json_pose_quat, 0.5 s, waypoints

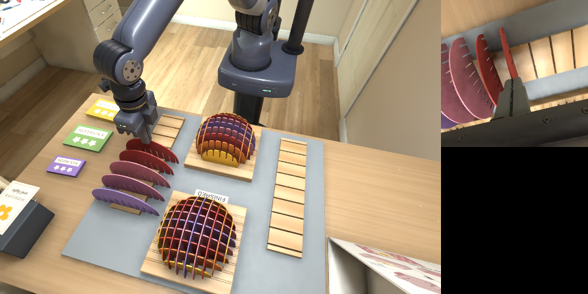R 542 -196 952, 0 0 -100, -100 0 0, 1. Base. Camera 879 85 1441, -59 -14 -80, -25 97 2
{"arm": {"position": [0.542, -0.196, 0.952], "rotation": [0.002, -0.708, 0.706, -0.001], "gripper": 0.001}, "base": [0.000, 0.000, 0.000]}

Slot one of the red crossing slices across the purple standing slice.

{"arm": {"position": [0.529, -0.175, 1.022], "rotation": [0.002, -0.827, 0.562, -0.001], "gripper": 0.000}}
